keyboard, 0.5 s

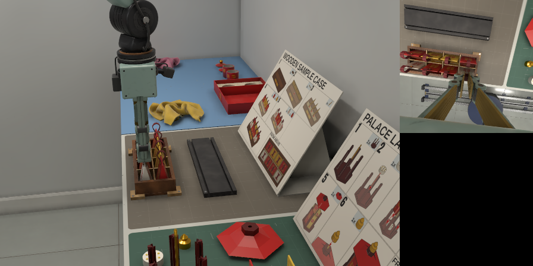R -155 544 1151, 0 100 0, 15 0 -99, 10. Camera 651, -1 40 92, 100 3 0

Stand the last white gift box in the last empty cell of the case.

> z14
